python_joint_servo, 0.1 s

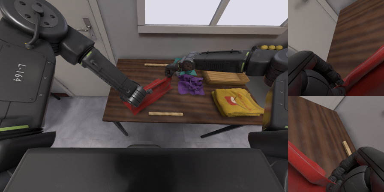R joints 99 42 -124 92 84 -26 17, 588 -164 876, 1 0 -100, 79 61 0, 0, tips 14 34 103, 17 46 105, 4 44 104, -10 41 103, -23 43 92. L joints 111 9 -133 126 65 -79 157, 403 80 877, 0 0 -100, -81 -59 0, 0, tips 13 -35 103, 18 -46 105, 3 -46 105, -11 -41 103, -23 -43 92. Torso joints 707. Base. Head 0 58. Camera 123 -1 1362, 53 0 -85, 0 -100 0
right.servo_j([1.722, 0.736, -2.159, 1.600, 1.465, -0.447, 0.305])
right.gripper.move(0.000)
right.move_thumb(0.014, 0.034, 0.103)
right.move_index(0.017, 0.046, 0.105)
right.move_middle(0.004, 0.044, 0.104)
right.move_ring(-0.010, 0.041, 0.103)
right.move_little(-0.023, 0.043, 0.092)
left.servo_j([1.940, 0.156, -2.329, 2.207, 1.134, -1.381, 2.736])
left.gripper.move(0.000)
left.move_thumb(0.013, -0.035, 0.103)
left.move_index(0.018, -0.046, 0.105)
left.move_middle(0.003, -0.046, 0.105)
left.move_ring(-0.011, -0.041, 0.103)
left.move_little(-0.023, -0.043, 0.092)
torso.move(0.707)
base.move(0.000, 0.000, 0.000)
head.move(0.002, 1.011)

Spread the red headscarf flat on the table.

right.servo_j([1.734, 0.844, -2.138, 1.710, 1.403, -0.484, 0.323])
right.move_thumb(0.014, 0.043, 0.100)
right.move_index(0.017, 0.038, 0.102)
right.move_middle(0.003, 0.043, 0.103)
left.servo_j([1.968, 0.067, -2.296, 2.238, 1.208, -1.392, 2.814])
left.move_thumb(0.014, -0.044, 0.099)
left.move_index(0.017, -0.038, 0.102)
left.move_middle(0.004, -0.042, 0.104)
head.move(0.003, 1.010)
